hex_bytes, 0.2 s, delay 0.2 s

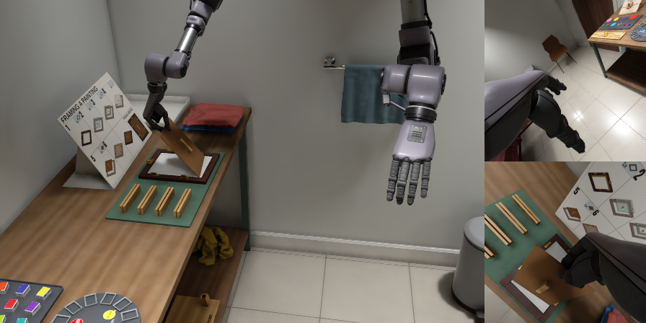R -294 824 1633, 50 86 -3, -86 50 -2, 0, tips 15 41 124, 21 53 125, 5 52 125, -12 43 56, -28 40 51. L 320 642 972, 0 100 0, 42 0 91, 96, tips 15 12 123, 26 -105 124, 5 -106 125, -16 -106 122, -40 -102 103. Base. Camera 996, -2 51 86, 100 4 0

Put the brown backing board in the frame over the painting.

7C07B78227F785D89DFFF800800800800800800800800800800800800800800800800800800800800800000800800800800800800800800800800800800800800800800800800
